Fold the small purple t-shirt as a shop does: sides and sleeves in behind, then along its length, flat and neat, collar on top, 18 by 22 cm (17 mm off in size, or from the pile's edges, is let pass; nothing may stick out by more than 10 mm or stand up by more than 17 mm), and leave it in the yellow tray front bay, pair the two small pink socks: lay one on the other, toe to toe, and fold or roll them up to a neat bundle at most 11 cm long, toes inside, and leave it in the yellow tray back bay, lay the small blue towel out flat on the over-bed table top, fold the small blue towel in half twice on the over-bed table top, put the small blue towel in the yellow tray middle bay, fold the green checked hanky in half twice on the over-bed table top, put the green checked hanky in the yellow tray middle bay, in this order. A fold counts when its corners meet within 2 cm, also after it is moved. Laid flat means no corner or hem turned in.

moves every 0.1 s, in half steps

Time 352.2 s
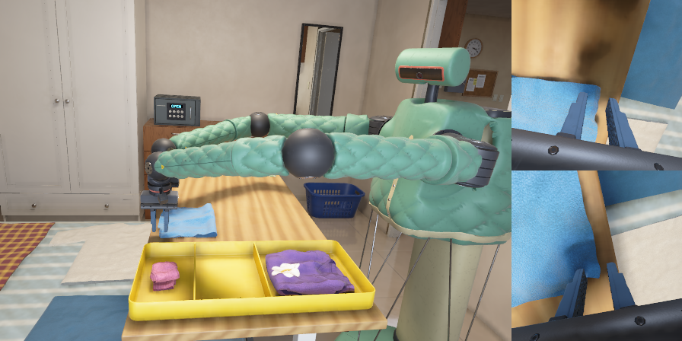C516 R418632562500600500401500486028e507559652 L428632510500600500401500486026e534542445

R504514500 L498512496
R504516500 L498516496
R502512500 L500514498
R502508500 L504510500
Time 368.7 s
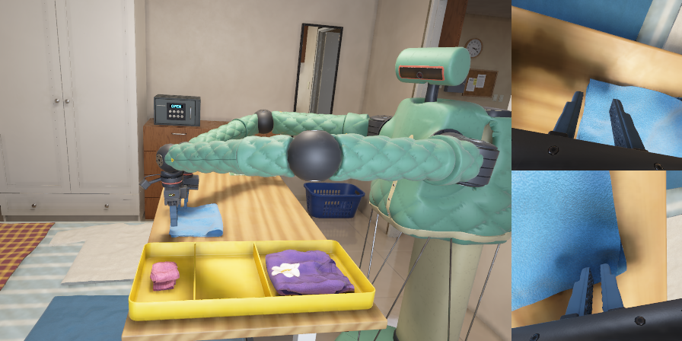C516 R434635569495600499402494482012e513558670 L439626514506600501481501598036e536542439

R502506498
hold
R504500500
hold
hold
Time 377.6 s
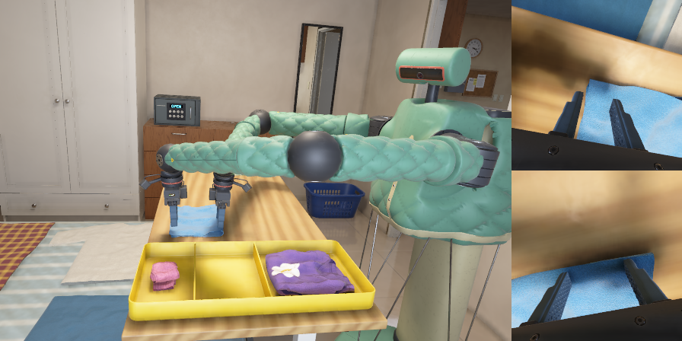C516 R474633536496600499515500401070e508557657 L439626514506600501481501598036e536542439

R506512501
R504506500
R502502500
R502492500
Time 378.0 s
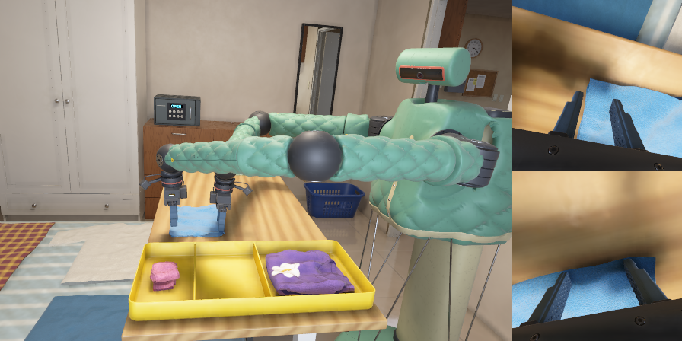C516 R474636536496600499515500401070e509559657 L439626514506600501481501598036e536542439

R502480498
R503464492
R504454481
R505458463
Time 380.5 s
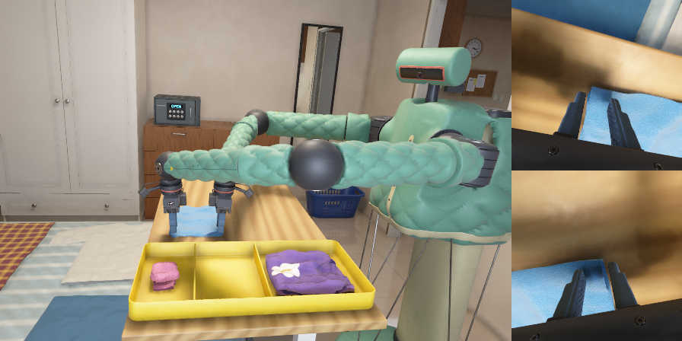C516 R475632520494600504517505402030e504555640 L439632513505600505481496598030e537547437

R502516500 L504518500504500501500
R500512502 L504516500
R500508502 L502512500
R500506502 L502506500
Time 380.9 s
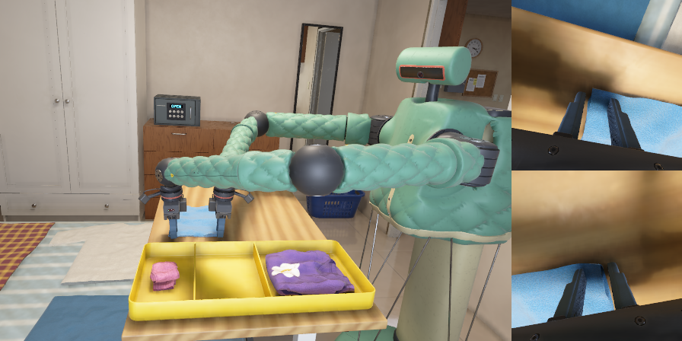C516 R475635520494600505517506402030e504556639 L439636512504600507481494598030e537549436

R502504502 L502502502
R502502502 L502500502
R502500500 L502500502
hold
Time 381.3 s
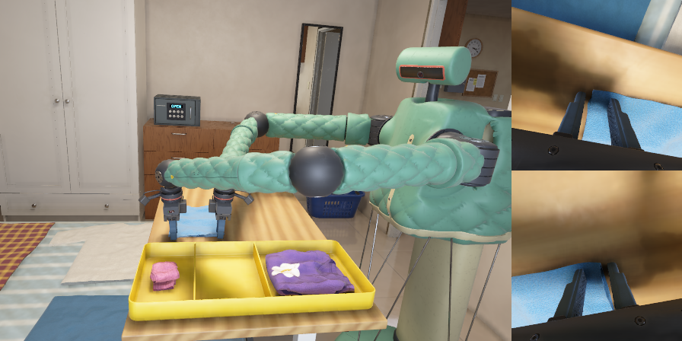C516 R475636520494600505517506402029e504557639 L439637512504600507481494598030e537550436

L502498500502500500500
hold
hold
R502500502500500500497 L502498502498500500497
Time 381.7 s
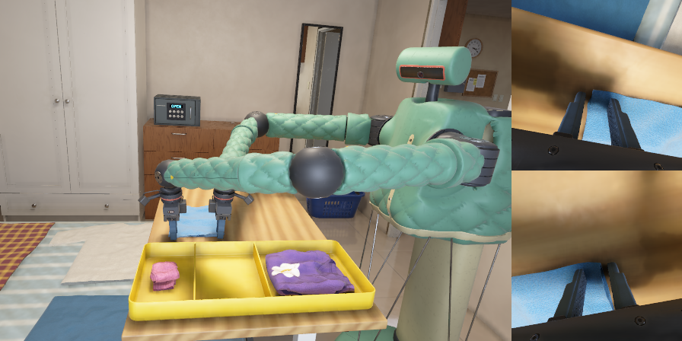C516 R475636520494600505517506402030e504557639 L439637512504600508481493598030e537550436

R500500504 L502498504
R501500506500500500497 L501498506498500500500
R501498508498500500500 L501498506498500500497
R501498508498500500497 L501498506498500500500
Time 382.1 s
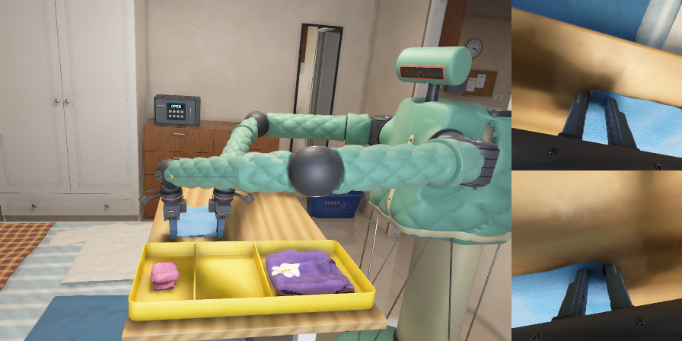C516 R475636521494600504517505402021e504557640 L439637513504600507481494598024e537550437

R501500508498500500500 L501498506498500500497
R501500506498500500497 L503498508498500498500
R501498506498500500500 L503498508498500498497
R502500504498500500497 L501498506498500500500
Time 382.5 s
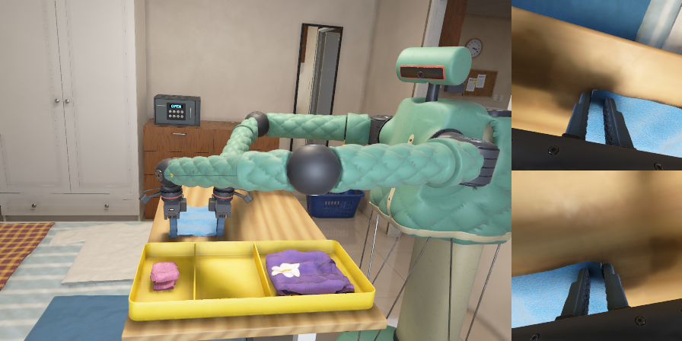C516 R475636522494600503517504402017e505558642 L439637514505600505481496598019e536550439

R502500504 L500498504498500500497
R502500504498500500497
R502500502 L502498504500500500497
R502500502500500500497
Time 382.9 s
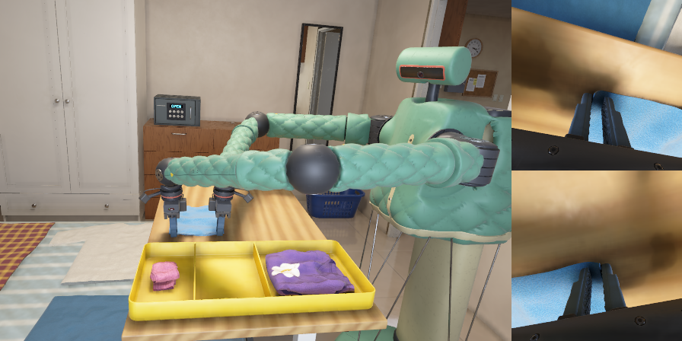C516 R475636522494600502517503401014e505558643 L438637515505600505481497598015e536550439

L502500502500500500497
R502500502500500500497
L502498502500500500497
R502500500500500500497
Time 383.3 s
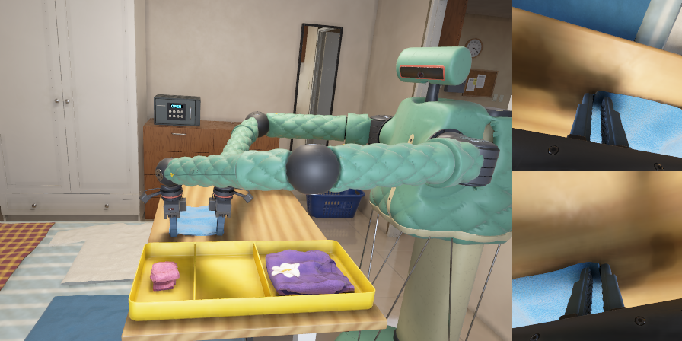C516 R475636522494600502517503401012e505558643 L438636515505600505481496598012e536550439

L502500502500500500497
hold
R502502502500500500497 L502500500
hold
L502500502
R502502504 L502500504
R503502506 L500500504
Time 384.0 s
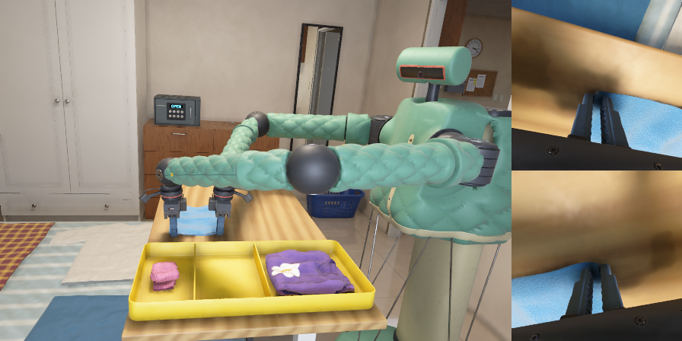C516 R475636523494600502517503401012e505558643 L438636515505600505481496598012e536550439

L500500504
R502502504 L502500504
hold
hold
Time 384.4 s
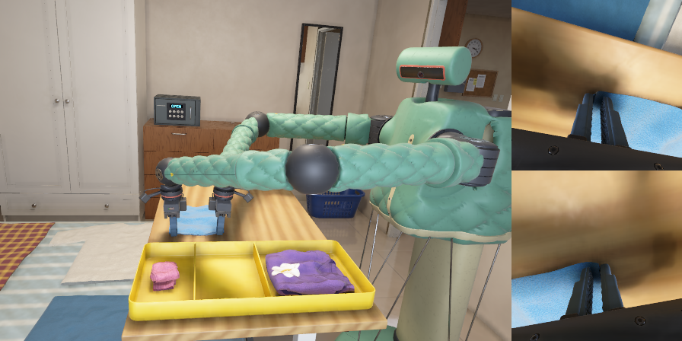C516 R475636523494600502517503401012e505558643 L438636515505600505481496598012e535550440

R502502504502500500494 L502500502500500500494
R500502504502500500494 L502500504500500500494
R500502504500500500494 L502502504500500500495
R502504504500500500495
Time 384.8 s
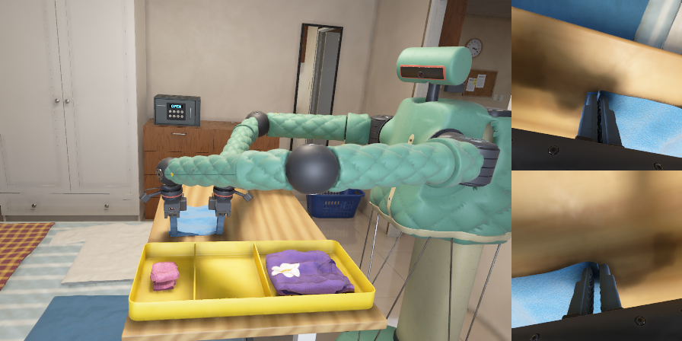C516 R475636523494600503517504402009e505558643 L438637516505600505481496598002e535550440

R502506504500500500495
R502506504
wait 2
R502504504 L502498500
R502500504 L502494500
R502498502 L502490500e494504515
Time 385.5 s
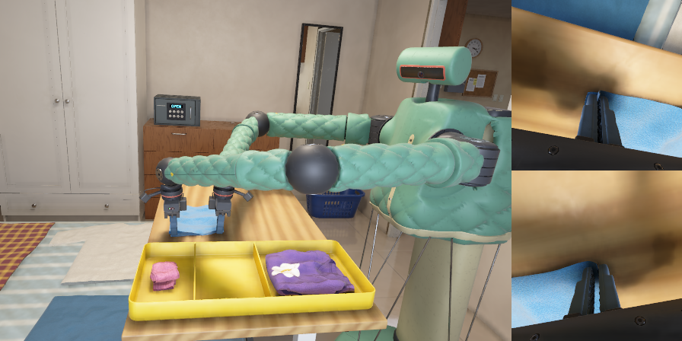C516 R475635524494600502517503402007e505557644 L438636516505600505481496598002e535550440

R502498502 L502488500
R504496501 L502484502
R502494502 L502484500
R502496500 L502490500
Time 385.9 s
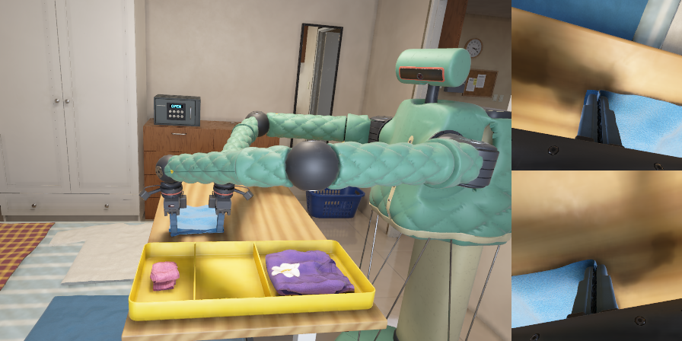C516 R475634524494600503517504402003e505557644 L438634516505600505481496598002e535548440

hold
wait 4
L502498502
hold
hold
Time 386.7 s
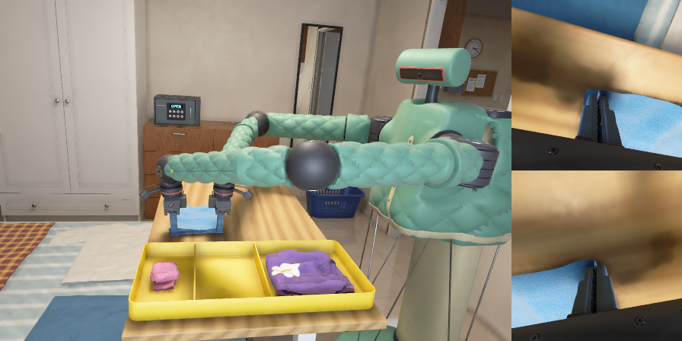C516 R475634524494600503517504402003e505557644 L438634516505600505481496598002e535548440

hold
R502494500 L502496500500500500532
R502492500
R502488502498500500500 L504488498
R502484502496500502500 L505482495500500498500
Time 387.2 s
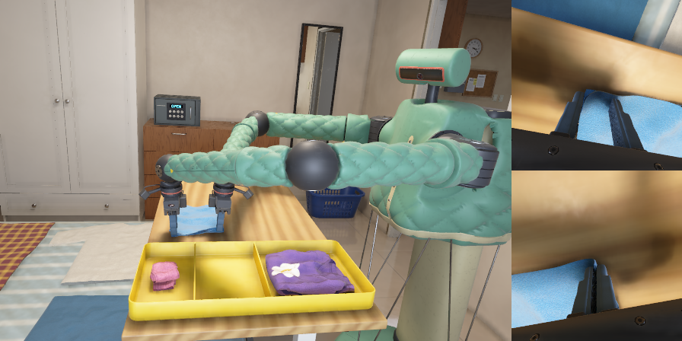C516 R475633524494600502517503401003e505557644 L438633516505600505481496598034e536547440

R502478502495500505500 L507476495500500496500
R500476502495498505500 L510476499501500496500
R500476504497498504500 L512478499501500496500
R499478504499500504500 L512482499500500496500
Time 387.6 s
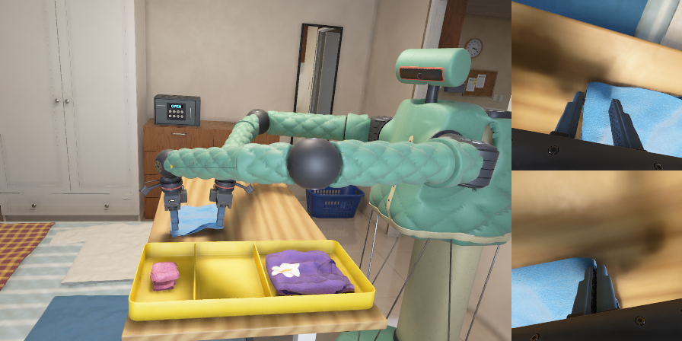C516 R475629524491600499518500402003e506555647 L440629515508600505481496598034e536546439

R500482504 L508486501500500496500
R502488502 L506490501
hold
R502496500
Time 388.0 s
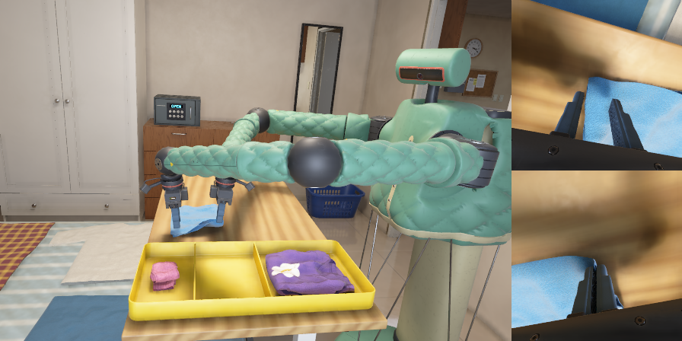C516 R474627525490599498517500402003e506554648 L441627515510599505481497598034e536545439

hold
hold
R502496502 L504496500502500502492
R502494502 L504496498506500501500e495514507
R502492502 L505496495512498502500
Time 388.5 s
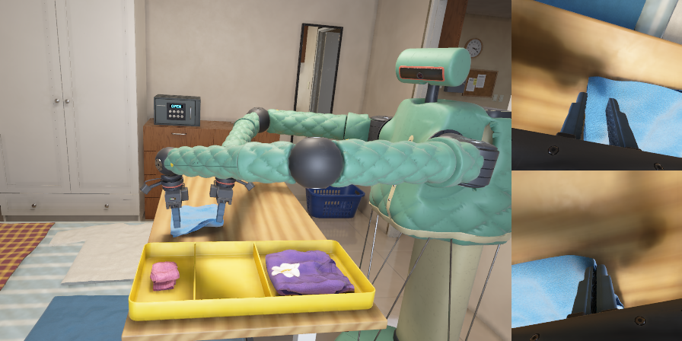C516 R474626525490599498517500402003e506553648 L441627515510599508481494598026e537545437

R502492502 L505494493517498504500
R502490502 L509496491523498505500
R500486502 L509498491529498506500
R500486502 L511498489531496506500
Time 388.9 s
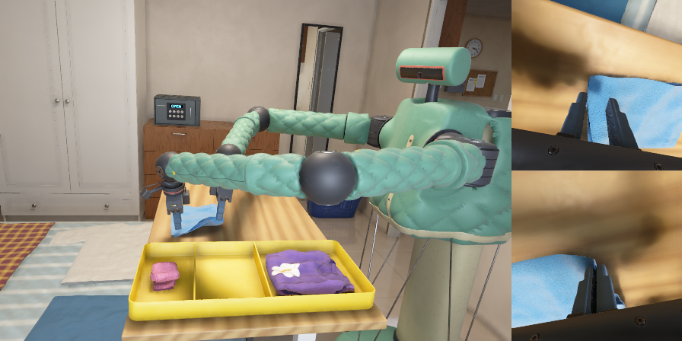C516 R474624526490599498517500402003e506552649 L442627513505596526479475595026e542550428

R500486504 L511498489531496506500e525548461
R501486506e499498494 L511500489531496508500e526548463
R501486506 L511500491531498508500e528554464
R501486506 L513502490531498506500
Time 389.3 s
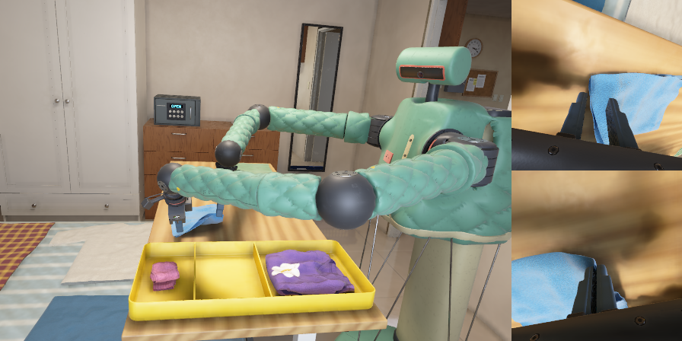C516 R474622527490599498517500402003e506550650 L444627510499588548479453586026e549558416

R501490506500500502500 L513508490531498504500
R499488504 L509504493525498505500
R501492506498500502500 L509504493521498505500
R501494506 L508500497515500504500
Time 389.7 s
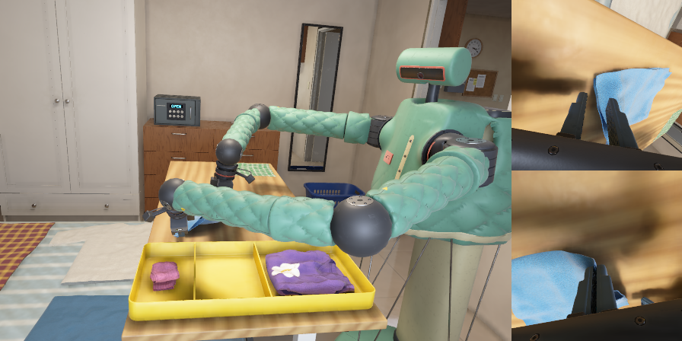C516 R473620527488599498518500402003e507550651 L446629508496578563480438576026e556568409

R500494504 L506500499508500501500
hold
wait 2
L502498502
hold
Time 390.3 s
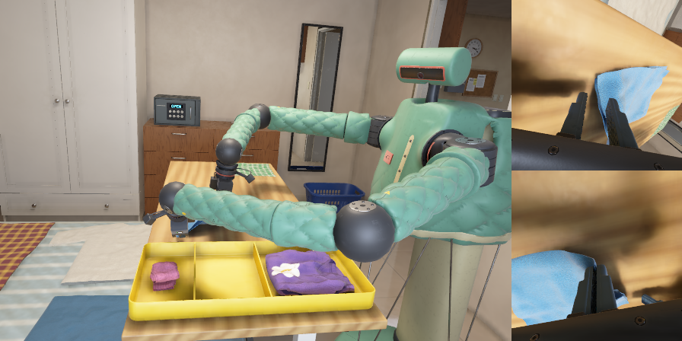C516 R473620527488599498518500402003e507550651 L447629508496576564480436574026e558571408

hold
L502498504
hold
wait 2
L503496512500500500506
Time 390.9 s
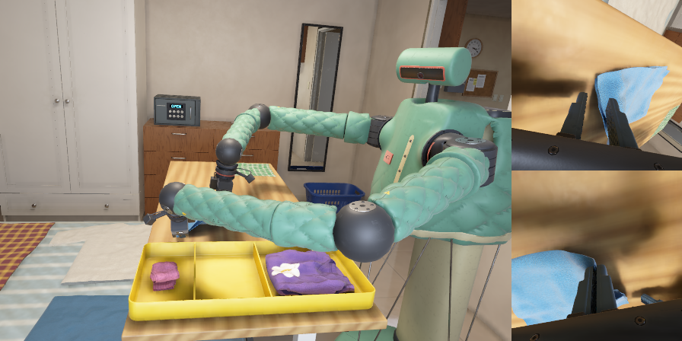C516 R473620527488599498518500402003e507550651 L447630508496576564480436574026e558571408

L506496519e486506518
L511502527e486506518
L514506529e486508518
L515510524
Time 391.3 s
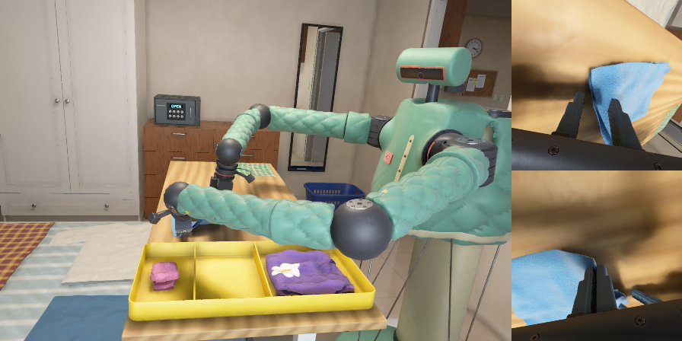C516 R473620527488599498518500402003e507550651 L449631514496576564480436574032e557570409

L512510519
R502496502 L508510515
L504504516
L502502516
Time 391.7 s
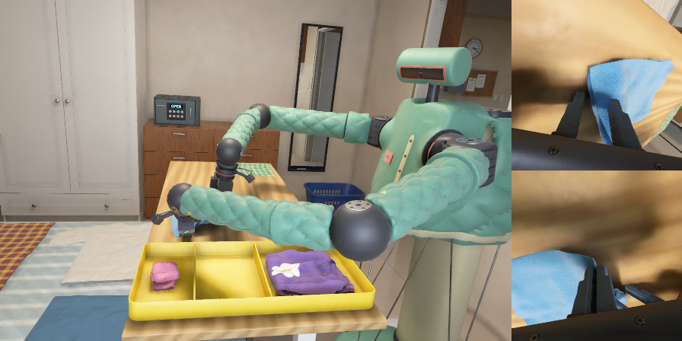C516 R473620527488599498518500402003e507550651 L450633516496576564480436574032e556571410

L501502520
L501502522
L501502520
L500502514
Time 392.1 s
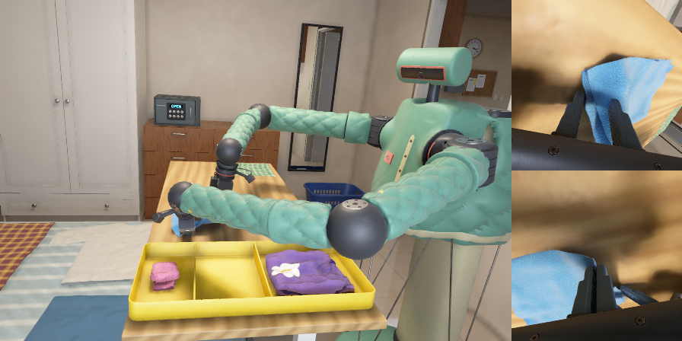C516 R473620527488599498518500402003e507550651 L450633519496577564480437575032e555571411

hold
hold
R500480500 L503498496
R498462500 L506494483
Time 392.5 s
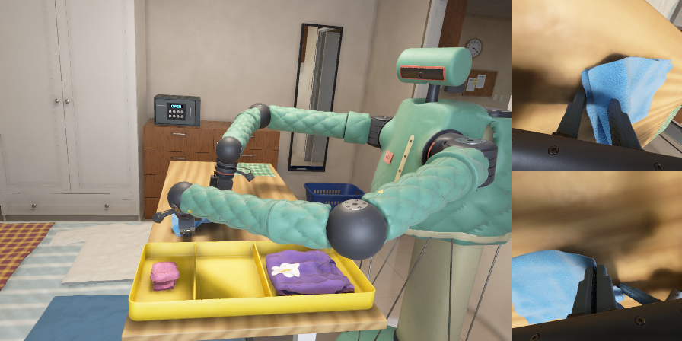C516 R473618527488599498518500402003e507549651 L450633518496577564480436575031e555572411

R496454502500500502500 L509492475e507504493
R497456504500500504500 L511492472
R499472504 L508492483
hold
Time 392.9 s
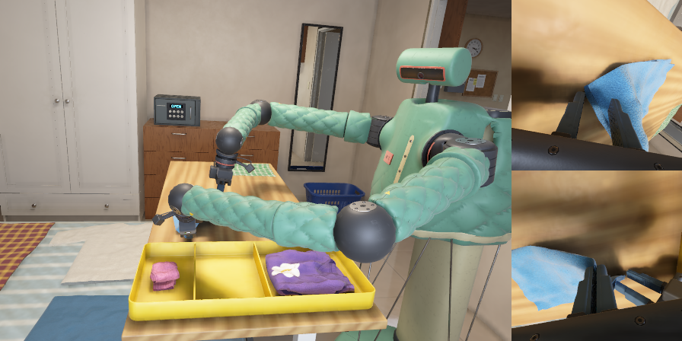C516 R472611528487599498518501402003e507545652 L451632514496576565480436574032e558571408

L500496502
hold
R502496502
hold
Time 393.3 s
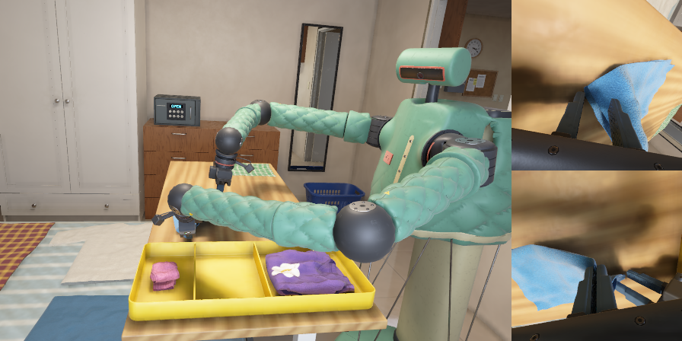C516 R472611528487599498518501402003e507545652 L451632514496576564480436574032e558571408

R504494503
L502494502
hold
L502496502
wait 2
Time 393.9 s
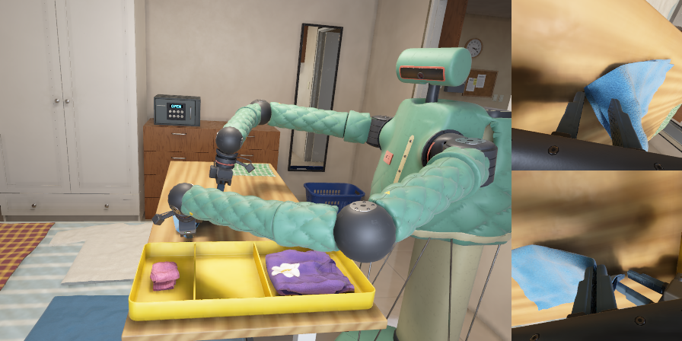C516 R472611528487599498518501402003e507545652 L451632513496576564480436574032e558571408

R504498501 L502494500498500500516
R504502501 L503492496496500500500
R506508501 L503486492492500499500
R510512501500500498500 L504482487488500498500
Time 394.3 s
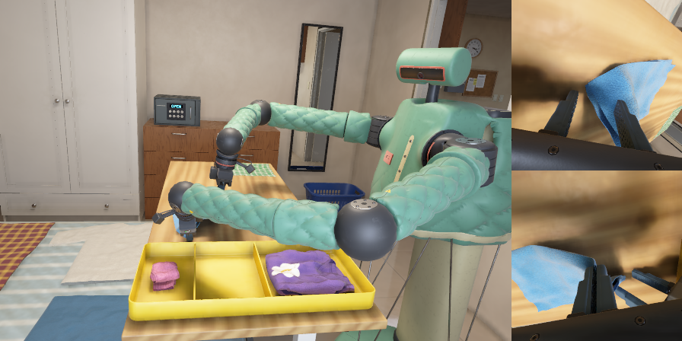C516 R473612528487599498517501402003e507546652 L451631512496578562480438576048e558569407

R512518500500500496500 L503478492482502498500
R512524499500500496500 L501476496479502497500
R512526499500500496500 L498474500477502497500e470460532
R512526497 L494476501477502497500
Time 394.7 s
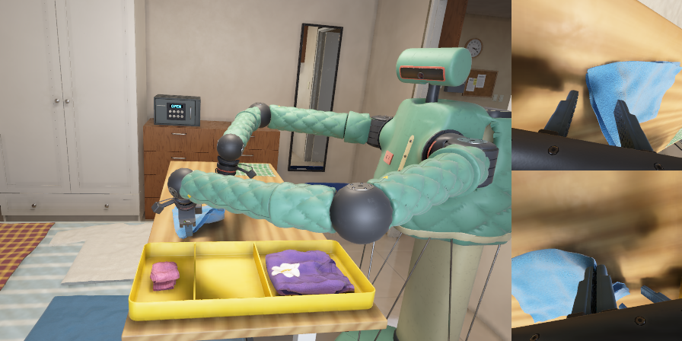C516 R475617527490599498517500402003e507549651 L451626511499586550480450584048e555560410

R509524495500500498500 L490478501477502497500
R507526493501500496500 L490480501475502497500
R505526493 L490486499475500497500
R505526491500500498500 L490492503477500497500
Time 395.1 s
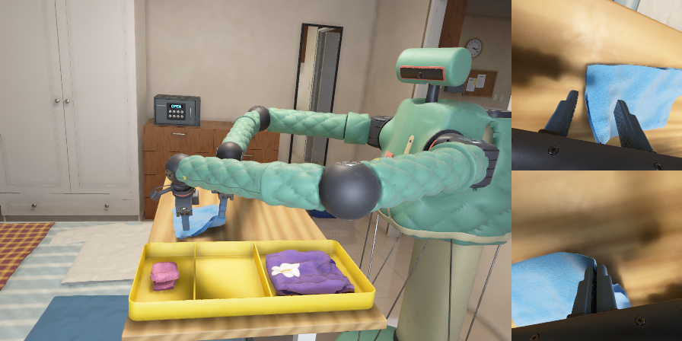C516 R476624525492600499517500402003e506552649 L449623510501594535479466592048e549552416

R505526491500500498500 L489496505477502497500
R505524491e495518476 L487496510477502497500e461478559
R503526492 L487498512478502499500
R501524494 L488500514478502499500
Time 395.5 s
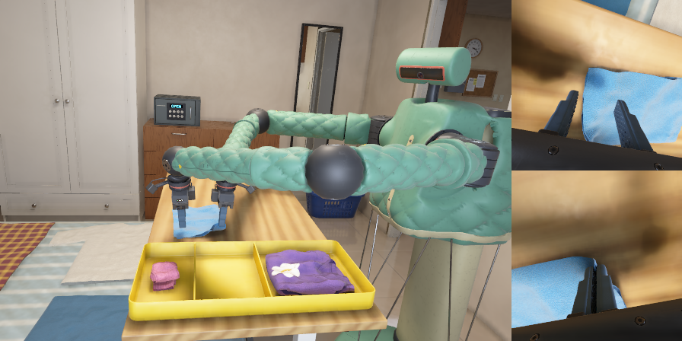C516 R476630523493600499517500402003e506555646 L446623512504598519480482596048e544545425

R501522494 L490502513480500499500
R500514496 L491500511486500500500
R501508496 L495502507490500499500
R502504498 L499500504494500501500
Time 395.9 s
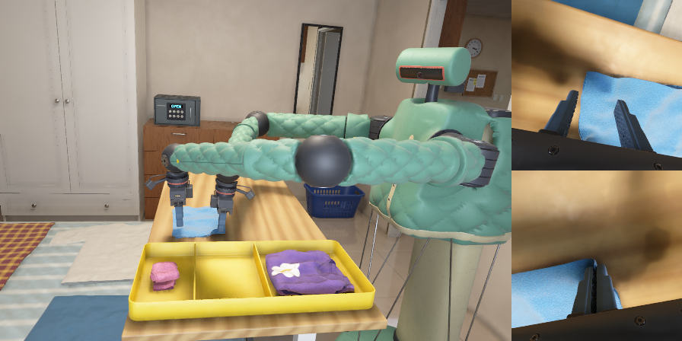C516 R476634522493600499517500402003e505557645 L443624514505600507480494598048e539543433

L500498502
R502498500 L502498500498500500500
hold
hold
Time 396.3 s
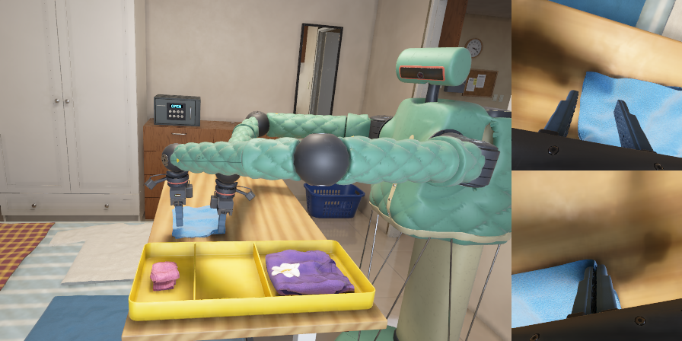C516 R476634522493600499517500402003e505558645 L443624514505600506480495598048e539543434

hold
hold
R502500500
L502498500
R502500500
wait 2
L502510500502500502500
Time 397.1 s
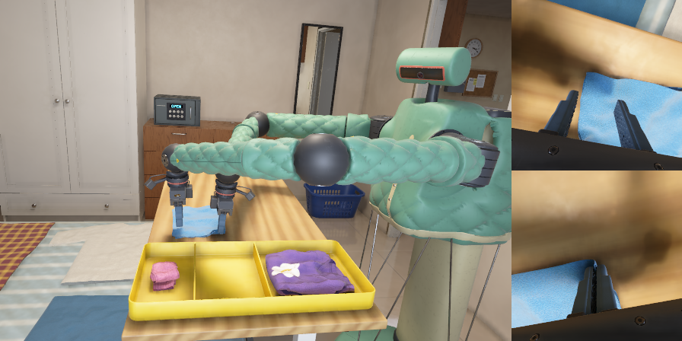C516 R476635522493600499517500402003e505558645 L443625514504600506480495598048e539543434

L502524500504500503500
L502530500502500504500
L502528502e488526518
L502526502e490522517
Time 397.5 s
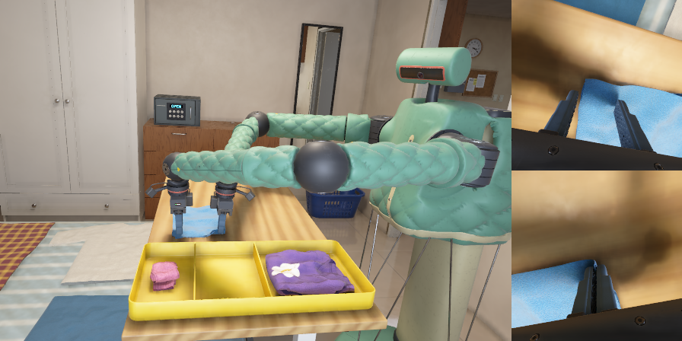C516 R476635522493600499517500402003e505558645 L443632514503600508481493598048e539546433

L502522502e490522517
L502518500
L502514500
L502508500
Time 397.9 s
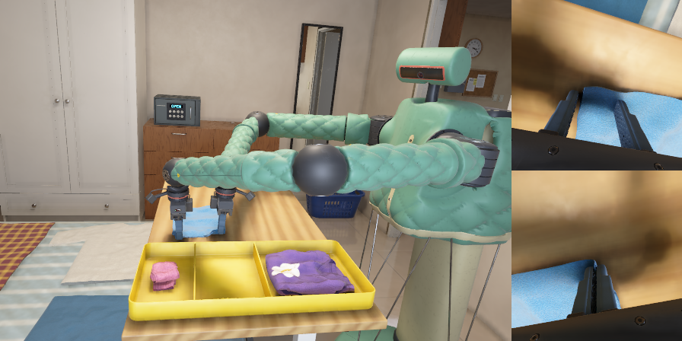C516 R476635522493600499517500402003e505558644 L443636514503600508480493598048e539548434

L502504502
hold
L502502500
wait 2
L502502502500500500497
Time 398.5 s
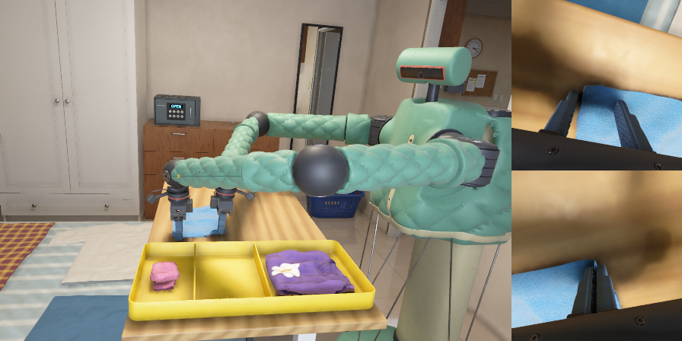C516 R476635522493600499517500402003e505558644 L443637514502600507480493598048e538549434

hold
L501502506502500500497
L501500508
L501500510504502501497
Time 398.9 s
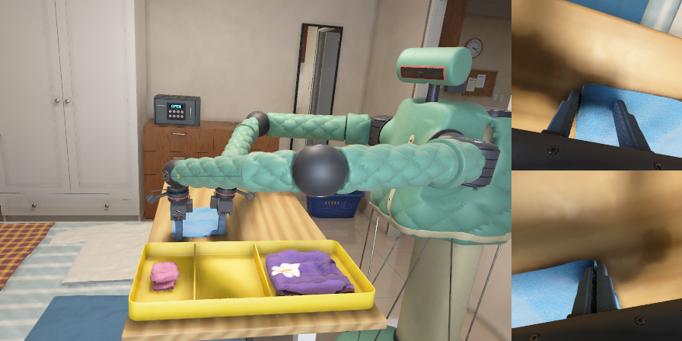C516 R476635522493600499517500402003e505558644 L443637514503600507480494598043e538549434

L501502510
L501502510502500500497
L501502510502500500500
L501502510504500501497
